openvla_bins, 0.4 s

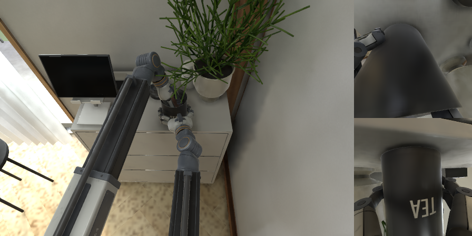R -11 -34 861, -21 -54 82, -97 20 -12, 98, tips 0 -59 146, 12 57 147, -12 56 147. L 8 -50 860, 43 57 70, 40 -82 41, 44, tips 0 12 155, 12 -52 156, -12 -47 156. Camera 1454, -2 -59 -81

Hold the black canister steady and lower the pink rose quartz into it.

128 128 128 128 128 128 168 128 128 128 128 128 128 128 128 128 128 128 128 128 128 128 109 128 129 128 128 123 127 128 128 128
